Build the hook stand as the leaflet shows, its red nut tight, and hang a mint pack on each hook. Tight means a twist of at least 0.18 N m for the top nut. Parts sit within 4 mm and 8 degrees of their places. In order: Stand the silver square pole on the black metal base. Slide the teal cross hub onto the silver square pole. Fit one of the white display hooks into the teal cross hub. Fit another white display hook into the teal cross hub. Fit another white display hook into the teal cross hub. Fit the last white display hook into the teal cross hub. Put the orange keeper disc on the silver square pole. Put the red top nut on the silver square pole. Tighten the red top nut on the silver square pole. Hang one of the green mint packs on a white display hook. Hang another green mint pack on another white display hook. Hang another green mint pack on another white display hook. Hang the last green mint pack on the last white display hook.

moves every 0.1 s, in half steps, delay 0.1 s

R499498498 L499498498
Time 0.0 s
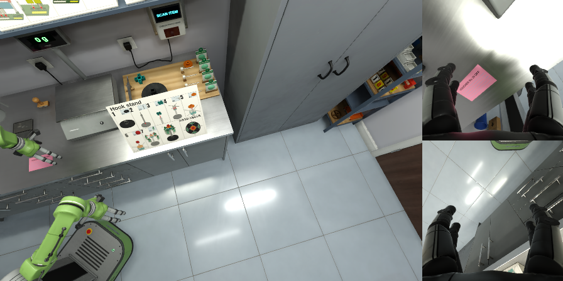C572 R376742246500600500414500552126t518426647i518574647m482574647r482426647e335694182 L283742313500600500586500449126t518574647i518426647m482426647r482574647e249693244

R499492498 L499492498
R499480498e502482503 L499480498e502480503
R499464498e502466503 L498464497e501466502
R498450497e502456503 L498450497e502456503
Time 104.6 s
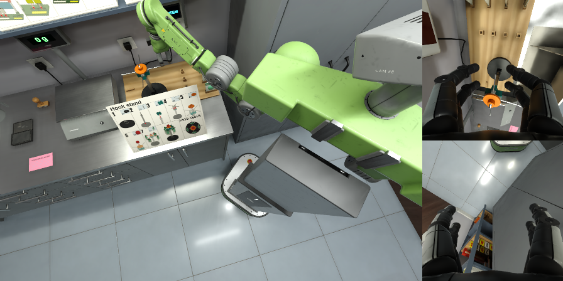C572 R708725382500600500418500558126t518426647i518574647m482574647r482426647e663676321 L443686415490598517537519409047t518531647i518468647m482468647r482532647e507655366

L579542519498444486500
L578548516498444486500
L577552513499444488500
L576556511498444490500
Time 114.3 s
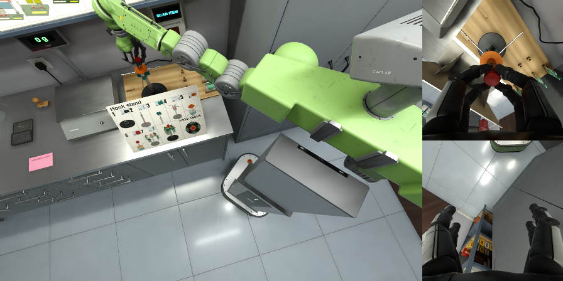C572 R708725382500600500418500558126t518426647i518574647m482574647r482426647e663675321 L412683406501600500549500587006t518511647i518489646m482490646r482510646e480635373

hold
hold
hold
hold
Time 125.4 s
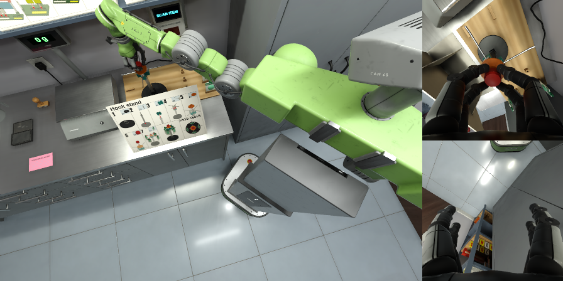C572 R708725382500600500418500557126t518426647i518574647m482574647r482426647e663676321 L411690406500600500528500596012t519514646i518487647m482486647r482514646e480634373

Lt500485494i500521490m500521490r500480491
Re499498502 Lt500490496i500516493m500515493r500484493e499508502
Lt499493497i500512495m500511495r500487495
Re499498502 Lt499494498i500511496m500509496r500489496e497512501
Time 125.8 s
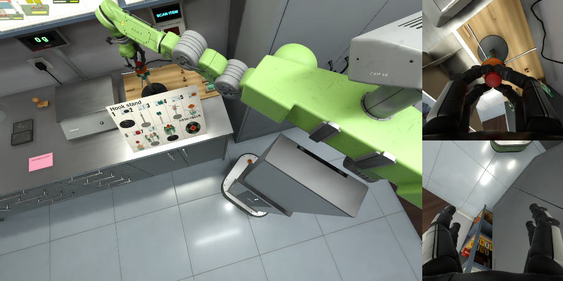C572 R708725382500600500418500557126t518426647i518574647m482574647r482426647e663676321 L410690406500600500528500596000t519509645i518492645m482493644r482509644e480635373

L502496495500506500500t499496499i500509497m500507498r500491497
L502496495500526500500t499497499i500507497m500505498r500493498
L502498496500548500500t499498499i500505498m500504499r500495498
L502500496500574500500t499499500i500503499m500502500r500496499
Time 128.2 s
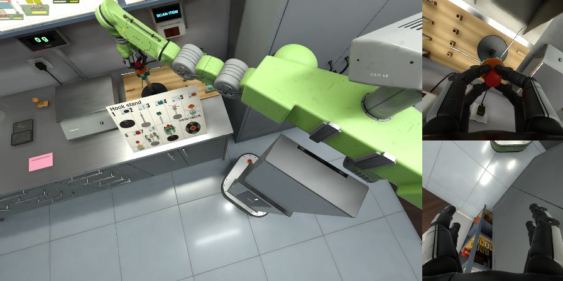C572 R708725382500600500418500557126t518426647i518574647m482574647r482426647e663675321 L411690406500600500419500441004t519510646i518490646m482491645r482510646e477649374

L500502496500600500500
L502502496500600500500i500499500
L502502495500600500500
L502502496500600500500m500498501
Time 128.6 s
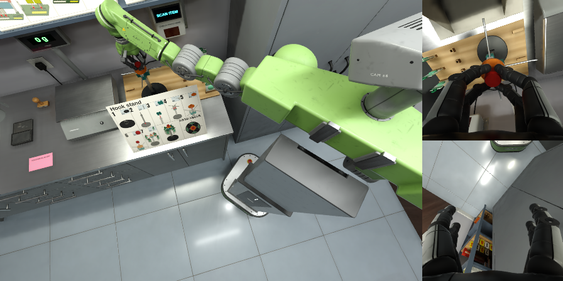C572 R708725382500600500418500557126t518426647i518574647m482574647r482426647e663675321 L411690406500600500401500513004t519510646i518490646m482491645r482510646e477650375

L502502496498594499500
L502500496500574500500i500500501m500499500
L502502496500552500500i500501500
L500502496500526500500
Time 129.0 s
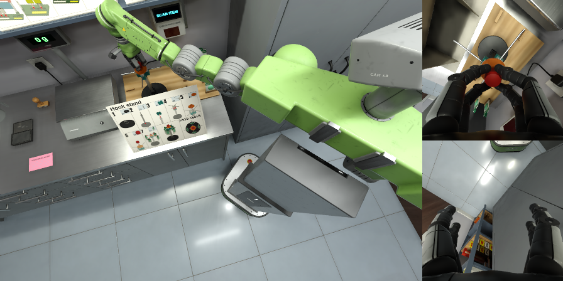C572 R708725382500600500418500557126t518426647i518574647m482574647r482426647e663675321 L411690406500600500431500572004t519510646i518489646m482491646r482510646e477651375

Lm500499501
hold
Lr500499500
Lr500499500
L502500496t500504501i500497501m500496501r500503501
Lt500508501i500492501m500491501r500508501
Lt500510501i500490501m500489501r500510501
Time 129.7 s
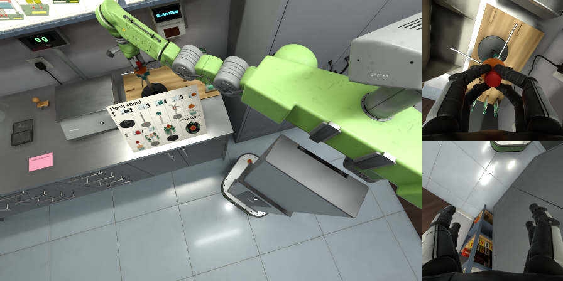C572 R708725382500600500418500558126t518426647i518574647m482574647r482426647e663675321 L411690406500600500440500580004t519510646i518490646m482491646r482510646e477651375

Li500490501m500489501r500509501
Lr500505500
Li500498500m500498500r500502500
hold
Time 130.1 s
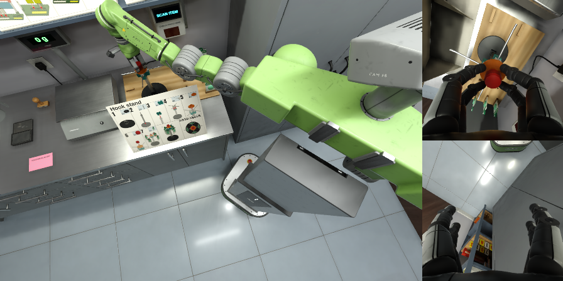C572 R708725382500600500418500557126t518426647i518574647m482574647r482426647e663675321 L410690406500600500440500580024t519520647i518480647m482479647r482520647e477651375

hold
hold
L502500496500494500500
L502500496500476500500
L502498495500452500500
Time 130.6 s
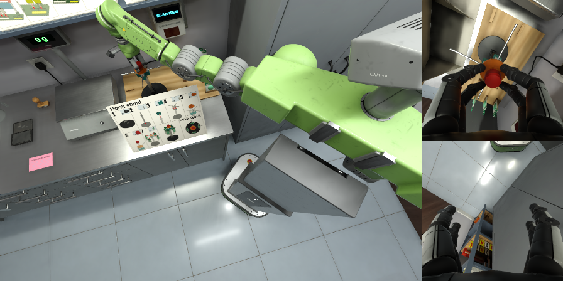C572 R708725382500600500418500558126t518426647i518574647m482574647r482426647e663675321 L410690406500600500438500579025t519520647i518479647m482479647r482521647e477651375

L502496495500424500500
L502498495500406500500
L502498496502402501500
L503498497502400501500
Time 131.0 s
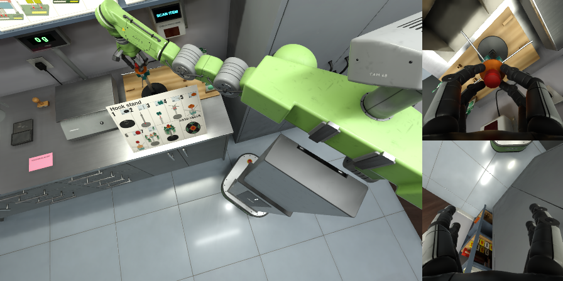C572 R708725382500600500418500557126t518426647i518574647m482574647r482426647e663675321 L410690406500600499407500537025t519520647i518479647m482479647r482521647e477650375

L502496495500400500500
L502498495500400500500
L502498496500400500500
L502498496500400500500
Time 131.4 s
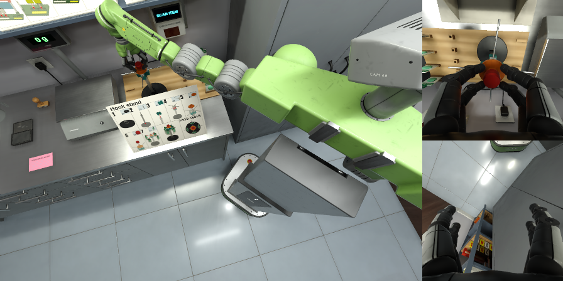C572 R708725382500600500418500557126t518426647i518574647m482574647r482426647e663675321 L410690406500600500404500472025t519520647i518479647m482479647r482521647e477649374

L502496496502400501500
L502498495502400501500
L502498495500400500500
L502498496501400498500
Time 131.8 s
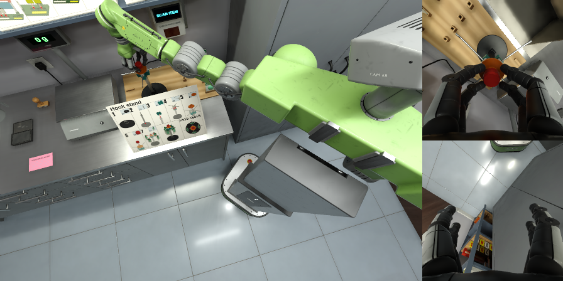C572 R708725382500600500418500557126t518426647i518574647m482574647r482426647e663675321 L410690406500600500459500409025t519520647i518479647m482479647r482521647e478645374

L502496496500400500500
L502498495500400500500
L502498496502400501500
L502498496502400501500
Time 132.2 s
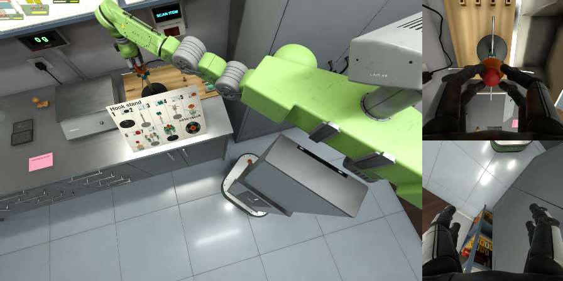C572 R708725382500600500418500557126t518426647i518574647m482574647r482426647e663675321 L410690406500600500534500406025t519520647i518479647m482479647r482521647e479639373

L502498496500400500500
L502498496500400500500
L502498496500400500500
L502498496500400500500
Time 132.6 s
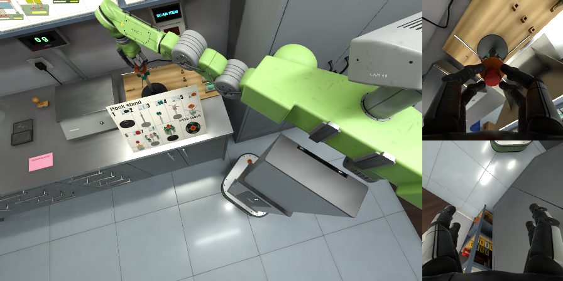C572 R708725382500600500418500557126t518426647i518574647m482574647r482426647e663675321 L410690406500600500590500456025t519520647i518479647m482479647r482521647e480633373

L502498496500400500500
L502498496501400503500
L502498496501400503500
L502498496500400500500
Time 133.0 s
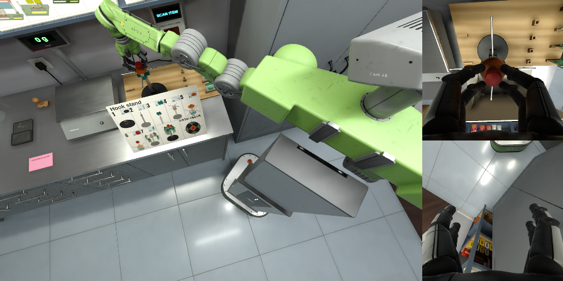C572 R708725382500600500418500557126t518426647i518574647m482574647r482426647e663675321 L410690406500600500598500521025t519520647i518479647m482479647r482521647e480633373

L502496496500400500500
L502498496500408500500
L502500496500426500500
L502498496500448500500
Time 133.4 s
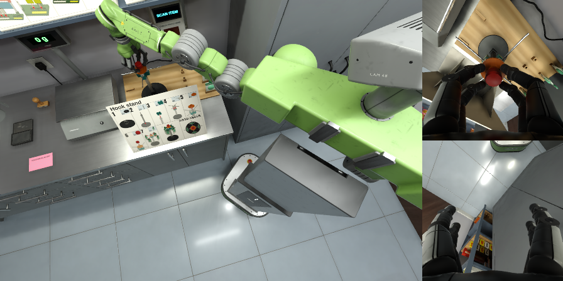C572 R708725382500600500418500557126t518426647i518574647m482574647r482426647e663675321 L410690406500600500557500582025t519520647i518479647m482479647r482521647e480633373

L502498496500474500500
hold
hold
Lt500496500i500504500m500504500r500496500
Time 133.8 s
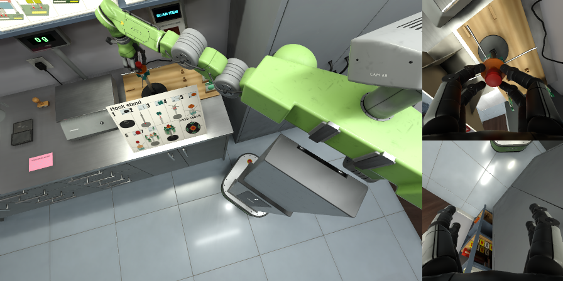C572 R708725382500600500418500557126t518426647i518574647m482574647r482426647e663675321 L410690406500600499528501596025t519520647i518479647m482479647r482521647e480632373

Lt500495500i500506500m500505500r500494500e502516501
L503498497t500495500m500505500e500520500
Lt500495500i500506500m500505500r500494500
Lt500499499i500502499m500502499r500498499
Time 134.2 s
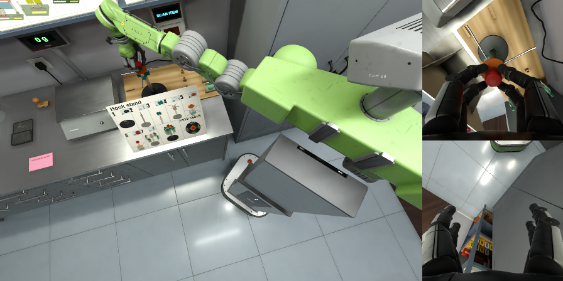C572 R708725382500600500418500557126t518426647i518574647m482574647r482426647e663676321 L410690406500600500528500596016t519516647i518484647m482483647r482516647e480634373

Lt500493497i500511496m500511496r500489496
Lt500488495i500518492m500518493r500482492
Lt500485494i500520491m500520491r500480491
Lt499486494i500519491m500519491r500481491
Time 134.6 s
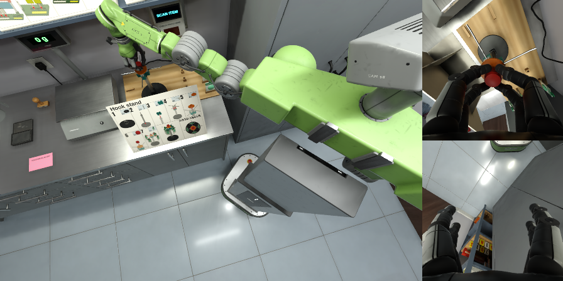C572 R708725382500600500418500557126t518426647i518574647m482574647r482426647e663676321 L411690406500600499529500596005t519511645i518490645m482489645r482510645e480635373

Lt499490496i500516493m500514494r500484493
L502496495502506501500t499494498i500512495m500510496r500487495
L502496495502524501500t499496499i500509497m500507498r500491497
L502498495500548500500t499498500i500505498m500504499r500494498
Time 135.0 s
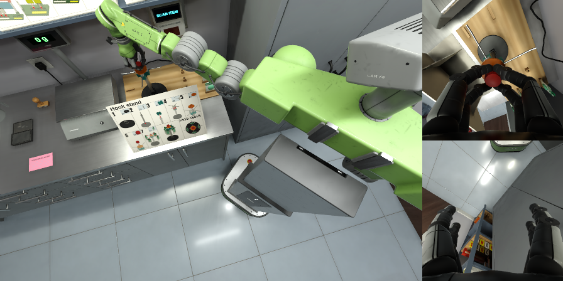C572 R708725382500600500418500557126t518426647i518574647m482574647r482426647e663676321 L411690406500600500533500595000t519508645i518492645m482493644r482509645e480635373

L502500496500576500500t499499500i500503499m500502500r500496499
L502500496500594500500t499500500i500502499m500501500r500498499
L502502496500600500500i500502500
L502502496500600500500t499500500i500502500m500499500r500498500
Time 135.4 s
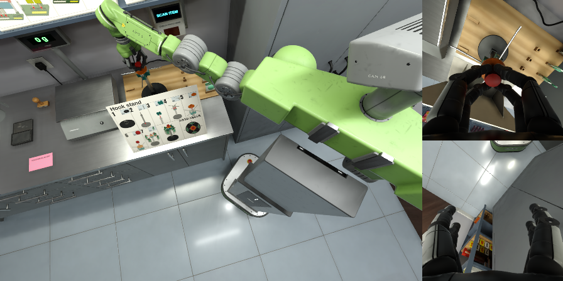C572 R708725382500600500418500558126t518426647i518574647m482574647r482426647e663676321 L411690406500600500580500560002t519509646i518491646m482492645r482510646e480638373

L502502495500600500500i500501500r500498500
L502502496500600500500t499500500r500499500
L502502496498600499500
L502502496499600497500t499502501i500499500m500499501r500501500
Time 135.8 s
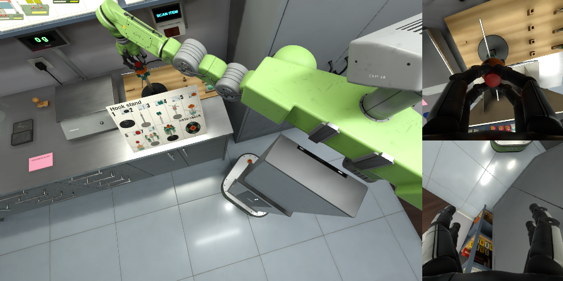C572 R708725382500600500418500557126t518426647i518574647m482574647r482426647e663676321 L411690406499600500599501488002t519509646i518491646m482491645r482510646e479643373

L502502495501600498500
L502502495500600500500
L502502496500602500500i500499500
L502502496500600500500m500498500r500501500
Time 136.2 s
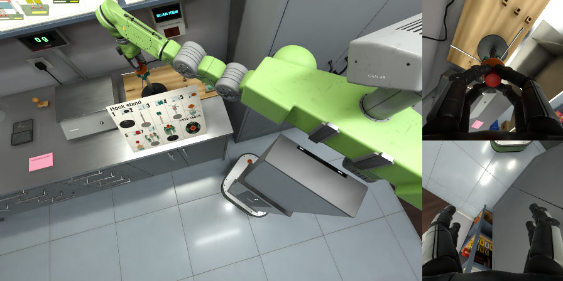C572 R708725382500600500418500557126t518426647i518574647m482574647r482426647e663676321 L411690406499600500563501423003t519509646i518490646m482491646r482510646e479646374

L500502496498600499500
L500502496498600499500
L502502496501600498500m500498501
L502502495501600498500
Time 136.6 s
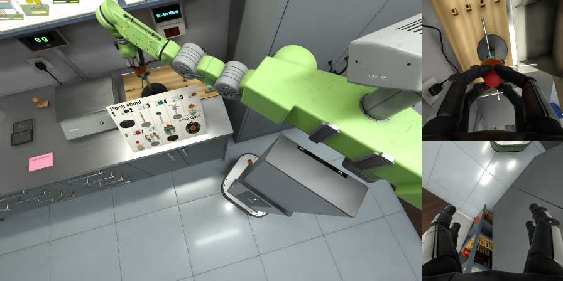C572 R708725382500600500418500557126t518426647i518574647m482574647r482426647e663676321 L411690406500600500502500400003t519509646i518490646m482491645r482510646e478648374

L502502495500600500500
L502502496500602500500i500499501
L502502496500602500500
L502502496500600500500
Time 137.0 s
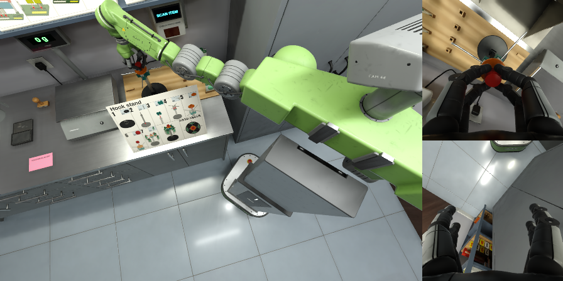C572 R708725382500600500418500557126t518426647i518574647m482574647r482426647e663676321 L411690406500600500425501434003t519509646i518490646m482490645r482510646e477649374

L502502496500600500500
L502502496500600500500
L502502496500600500500
L502502496500600500500
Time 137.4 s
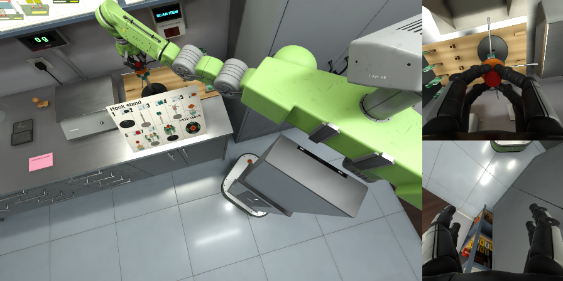C572 R708725382500600500418500557126t518426647i518574647m482574647r482426647e663676321 L411690406500600500400500504003t519510646i518490646m482490645r482510646e477650374

L502502496500600500500
L502502496500594500500
L502502496500576500500
L502502496500552500500
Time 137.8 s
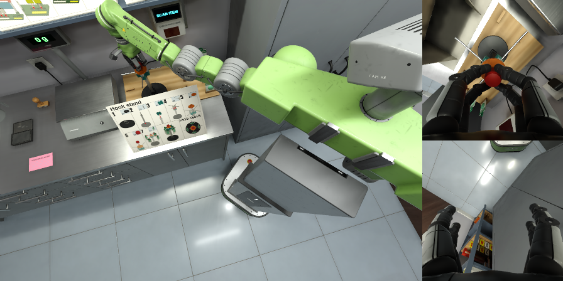C572 R708725382500600500418500557126t518426647i518574647m482574647r482426647e663676321 L411690406500600500423500563003t519510646i518490646m482490645r482510646e477651375

L502502496500526500500
hold
hold
Li500499500
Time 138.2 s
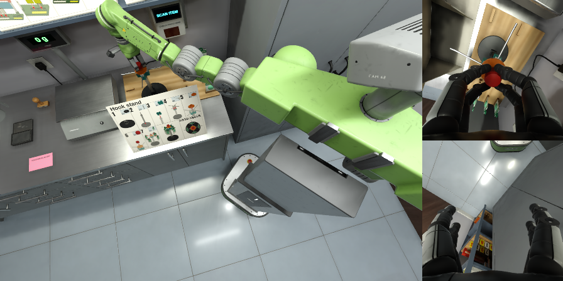C572 R708725382500600500418500557126t518426647i518574647m482574647r482426647e663676321 L411690406500600500441500580004t519510646i518490646m482490645r482510646e477651375

Lt499503501i500498500m500497501r500502501
Lt499507501i500494500m500493501r500506501
Lt499510501i500491501m500490501r500509501
Lt499510501i500491501m500490501r500510501
Lt500508500i500494500r500508500
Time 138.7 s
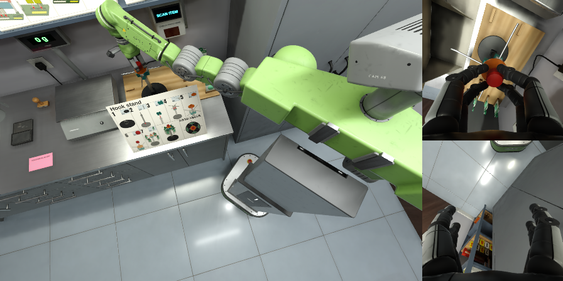C572 R708725382500600500418500557126t518426647i518574647m482574647r482426647e663676321 L411691406500600500441500580016t519516647i518484647m482484646r482516646e477651375

Lm500497500r500505500
Lt500501500r500501500
Lt500499500
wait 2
L502498496500484500500
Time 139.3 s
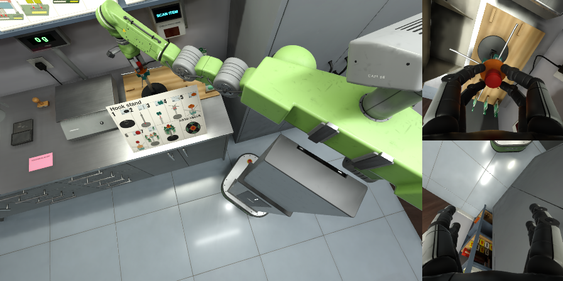C572 R708725382500600500418500557126t518426647i518574647m482574647r482426647e663676321 L411691406500600500440500580025t518521647i518479646m482479647r482521647e477652375

L502498496500464500500
L502498496500438500500
L502498496500414500500
L502498496502402501500
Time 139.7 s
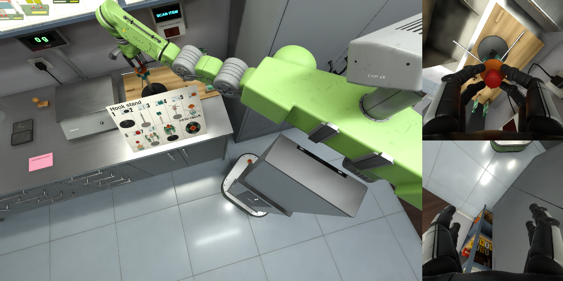C572 R708725382500600500418500557126t518426647i518574647m482574647r482426647e663676321 L411691406500600499421501561025t518521647i518479646m482479647r482521647e477651375

L502498495502400501500
L502498495500400500500
L502498495500400500500
L502498495500400500500
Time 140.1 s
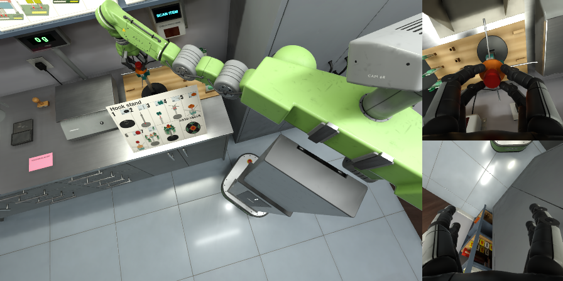C572 R708725382500600500418500557126t518426647i518574647m482574647r482426647e663676321 L410691406500600500400500491025t518521647i518479646m482479647r482521647e477650374

L502498496500400500500
L502498496500402500500
L502496496500402500500
L502496495500400500500
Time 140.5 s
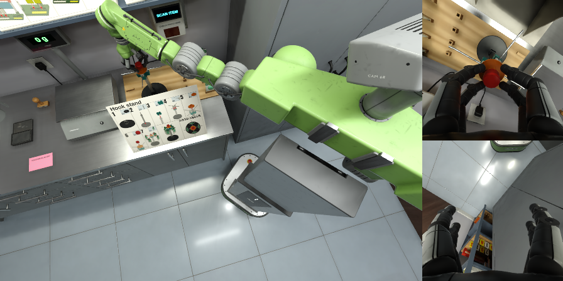C572 R708725382500600500418500557126t518426647i518574647m482574647r482426647e663676321 L410691406500600500434500425025t518521647i518479646m482479647r482521647e478647374

L502496495502400501500
L502498496502400501500
L502500496500400500500
L502498496500400500500
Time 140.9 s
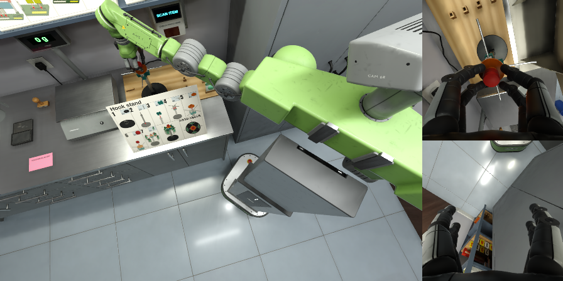C572 R708725382500600500418500557126t518426647i518574647m482574647r482426647e663676321 L410691406500600500505500400025t518521647i518479646m482479647r482521647e479642373

L502498496500400500500
L502496496502402501500
L502498496502402501500
L502498496500400500500
